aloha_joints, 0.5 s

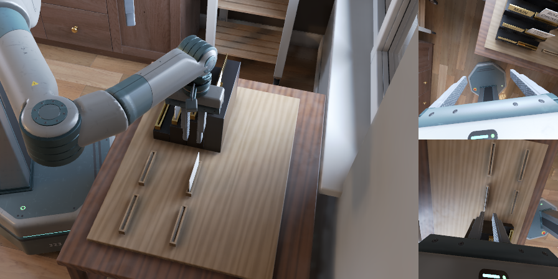R joints 76 76 -79 113 -94 89 -28, 494 -468 156, 0 1 -100, -91 41 1, 24. L joints 110 6 -95 122 -74 77 -67, 375 -65 275, 0 0 -100, 0 -100 0, 128. Torso joints 658. Camera 342 -1225 1047, 16 63 -76, 98 -19 5
[1.928, 0.107, -1.654, 2.132, -1.290, 1.349, -1.161, 1.00, 1.331, 1.320, -1.386, 1.978, -1.638, 1.548, -0.493, 0.19, 0.658]

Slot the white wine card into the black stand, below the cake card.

[1.928, 0.107, -1.654, 2.132, -1.290, 1.349, -1.162, 1.00, 1.237, 1.344, -1.420, 1.899, -1.702, 1.428, -0.579, 0.19, 0.658]
